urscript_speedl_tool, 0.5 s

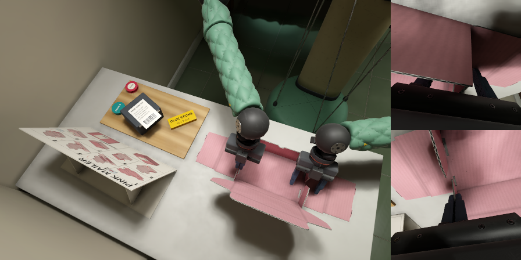R 76 799 266, -12 97 -23, 91 1 -41, 2. L 291 853 206, -19 89 -42, 92 0 -40, 70. Base. Camera 1671, -8 89 45, 100 9 0

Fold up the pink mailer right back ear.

speedl(in_tool([0.046, 0.002, 0.018, 0.00, -0.63, 0.00]), a=5) # right
rq_move(255) # right
speedl(in_tool([0.000, -0.001, -0.001, 0.00, 0.00, 0.00]), a=5) # left
rq_move(92) # left
set_base([0.000, 0.000, 0.000])
